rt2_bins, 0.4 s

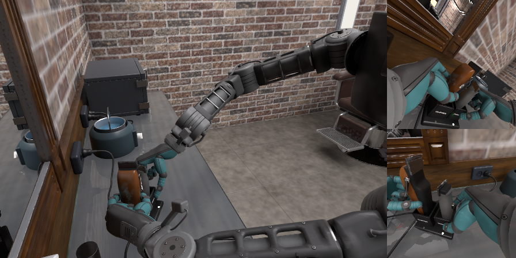R 704 -95 49, 24 52 -82, 91 -41 0, 27, tips 17 18 124, 17 75 125, 6 45 63, -10 43 56. L 738 -25 102, -15 -95 -28, -97 19 -12, 20, tips 14 -23 124, 14 -71 125, 6 -45 63, -10 -43 56. Base. Camera 705 449 509, -21 -86 -46, -97 24 -1

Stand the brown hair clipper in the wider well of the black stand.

0 128 128 128 128 128 128 224 128 128 128 128 128 128 128 128 128 128 128 128 128 128 126 120 125 133 242 128 128 128 128 128 128 128 128 128 128 128 128 128 128 128
